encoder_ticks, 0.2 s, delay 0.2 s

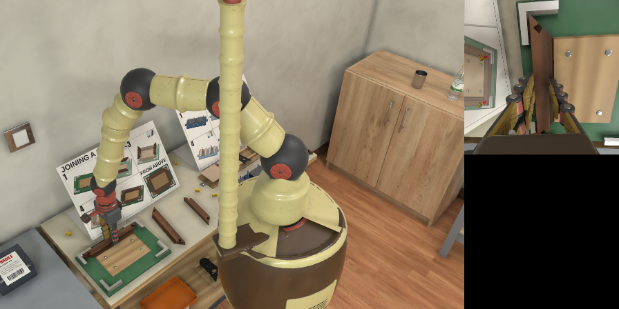R joints -51 45 38 78 -8 15 128, 403 450 41, 7 3 -100, -94 -34 -7, 23. Torso joints 421. Base. Camera -712 530 1299, 69 -34 -64, -42 -91 3
1464,2557,2482,2934,1960,2223,3510,23,421,0,0,2048

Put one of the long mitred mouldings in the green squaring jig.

1464,2557,2482,2934,1960,2223,3511,38,421,0,0,2048
